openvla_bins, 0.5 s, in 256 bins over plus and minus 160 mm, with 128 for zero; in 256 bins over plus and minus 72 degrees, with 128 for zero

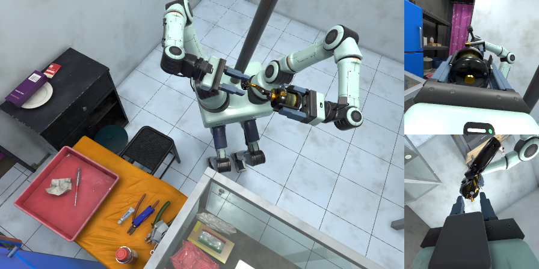R 124 -151 807, 94 30 15, 29 -95 10, 38. L 252 -107 802, -95 -26 -16, 17 -88 44, 76. Camera 1158, 4 -47 -88

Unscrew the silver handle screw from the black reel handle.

144 131 130 128 128 128 104 127 126 130 128 130 130 100
